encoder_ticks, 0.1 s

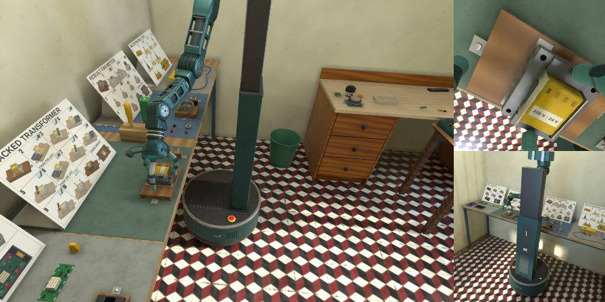R joints -73 28 51 18 -41 152, 212 501 873, 0 3 -100, 2 -100 -3, 108, tips 0 -74 153, 49 28 153, -48 28 153. Torso joints 835. Base. Camera -84 1228 1573, 4 -79 -61, -100 -9 4
1221,2372,2625,2257,1586,3776,108,0,-74,153,49,28,153,-48,28,153,835,0,0,2048

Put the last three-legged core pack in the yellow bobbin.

1221,2372,2624,2256,1587,3776,106,0,-74,153,49,28,153,-48,27,153,835,0,0,2048
